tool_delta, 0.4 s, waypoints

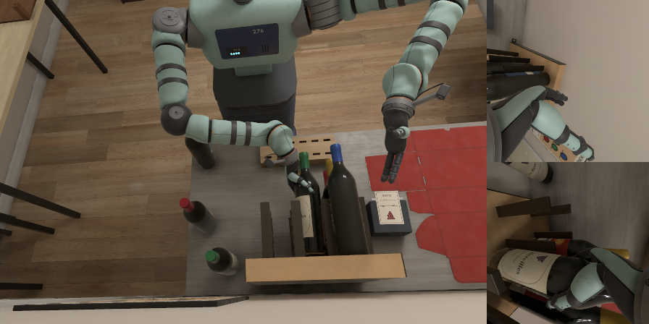R 85 900 268, 62 7 -78, -16 99 -3, 67, tips 13 3 105, 17 83 105, 3 81 105. L 224 581 242, -45 -53 -72, -1 -80 60, 81, tips 12 11 103, 18 -89 104, 3 -89 106. Base. Camera 1140, -11 91 39, 99 12 0

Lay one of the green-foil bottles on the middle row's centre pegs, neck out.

R516506520502500498485t498513500i500486502m501491500 L499502500500500500500t500500500i499501500m500500500 B500500500
